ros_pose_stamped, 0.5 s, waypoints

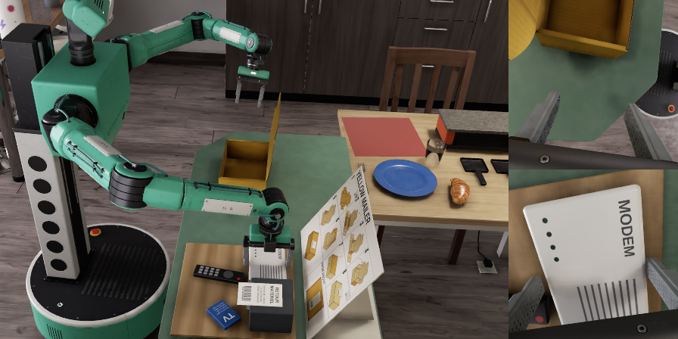R 696 -441 39, -3 -1 -100, 99 10 -3, 110. L 565 215 183, -11 -41 -91, -99 -1 12, 70. Base. Camera 731 -1631 1208, -6 81 -58, 99 10 4
right_pose: {position: {x: 0.6956, y: -0.4413, z: 0.0394}, orientation: {x: -0.670, y: -0.742, z: 0.010, w: 0.008}}
right_gripper: {position: 0.1100}
left_pose: {position: {x: 0.5649, y: 0.2146, z: 0.1835}, orientation: {x: 0.704, y: -0.676, z: 0.106, w: 0.189}}
left_gripper: {position: 0.0697}
base: {forward: 0.0000, left: 0.0000, turn_left: 0.000}

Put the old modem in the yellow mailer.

right_pose: {position: {x: 0.6976, y: -0.4413, z: 0.0268}, orientation: {x: -0.670, y: -0.742, z: -0.001, w: -0.002}}
left_pose: {position: {x: 0.5649, y: 0.2138, z: 0.1831}, orientation: {x: 0.707, y: -0.673, z: 0.107, w: 0.189}}
base: {forward: 0.0001, left: 0.0001, turn_left: 0.000}
